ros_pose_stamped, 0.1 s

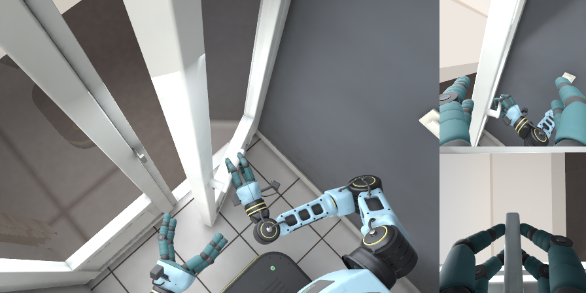R 493 -172 1080, 94 -33 -1, -1 1 -100, 13, tips 19 -15 129, 19 15 131, -19 5 130, -19 -5 130. L 396 51 1306, 40 -91 -7, -86 -40 32, 112, tips 19 66 131, 19 -66 131, -19 -66 131, -19 66 131. Camera 295 64 2239, 21 -19 -96, -68 -74 0
right_pose: {position: {x: 0.4926, y: -0.1723, z: 1.0801}, orientation: {x: -0.409, y: 0.581, z: -0.573, w: 0.408}}
right_gripper: {position: 0.0132}
right_thumb: {thumb_x: 0.0187, thumb_y: -0.0149, thumb_z: 0.1295}
right_index: {index_x: 0.0186, index_y: 0.0145, index_z: 0.1307}
right_middle: {middle_x: -0.0186, middle_y: 0.0048, middle_z: 0.1298}
right_ring: {ring_x: -0.0186, ring_y: -0.0047, ring_z: 0.1298}
left_pose: {position: {x: 0.3959, y: 0.0506, z: 1.3057}, orientation: {x: 0.671, y: -0.293, z: 0.502, w: 0.460}}
left_gripper: {position: 0.1117}
left_thumb: {thumb_x: 0.0186, thumb_y: 0.0661, thumb_z: 0.1310}
left_index: {index_x: 0.0186, index_y: -0.0662, index_z: 0.1310}
left_middle: {middle_x: -0.0186, middle_y: -0.0662, middle_z: 0.1310}
left_ring: {ring_x: -0.0186, ring_y: 0.0662, ring_z: 0.1310}

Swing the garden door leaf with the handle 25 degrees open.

right_pose: {position: {x: 0.4801, y: -0.1786, z: 1.0815}, orientation: {x: -0.419, y: 0.571, z: -0.569, w: 0.418}}
right_gripper: {position: 0.0002}
right_thumb: {thumb_x: 0.0186, thumb_y: 0.0058, thumb_z: 0.1195}
right_index: {index_x: 0.0186, index_y: -0.0217, index_z: 0.1076}
right_middle: {middle_x: -0.0186, middle_y: -0.0260, middle_z: 0.1070}
right_ring: {ring_x: -0.0186, ring_y: 0.0260, ring_z: 0.1070}
left_pose: {position: {x: 0.3961, y: 0.0516, z: 1.3056}, orientation: {x: 0.671, y: -0.293, z: 0.503, w: 0.460}}
